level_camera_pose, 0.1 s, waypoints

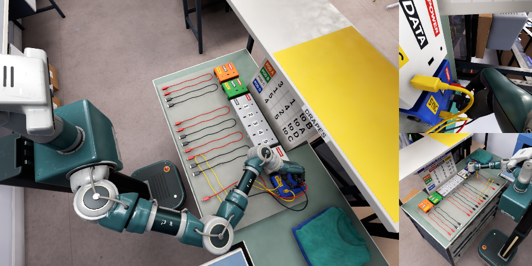R 353 810 96, 34 59 -73, 93 -11 35, 6, tips 18 31 125, 16 58 126, 6 45 64, -10 42 57, -22 42 51. Base. Camera 1723, -5 92 38, 100 5 0
R588702274534559427593489535006t500500500i500500500m500500500r500500500l500500500 B500500500

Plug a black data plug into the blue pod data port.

R588703274540555426590492543000t500508498i502492498
